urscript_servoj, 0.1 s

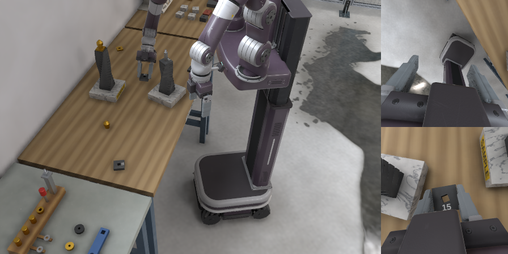R joints 19 61 24 79 -108 -44 22, 492 -179 69, 20 63 -75, 96 -29 1, 46. L joints 35 2 17 120 0 40 -18, 303 357 322, 1 0 -100, 29 -96 0, 94. Torso joints 858. Base. Camera 496 1361 1224, -11 -70 -71, -99 14 2
servoj([0.3279, 1.0591, 0.4264, 1.3822, -1.8780, -0.7699, 0.3758]) # right
rq_move(131) # right
servoj([0.6155, 0.0300, 0.3036, 2.0971, 0.0058, 0.7040, -0.3216]) # left
rq_move(0) # left
set_torso([0.858])
set_base([0.000, 0.000, 0.0000])

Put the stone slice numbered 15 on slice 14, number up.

servoj([0.3060, 0.9359, 0.3666, 1.4765, -2.1191, -0.8683, 0.4611]) # right
rq_move(157) # right
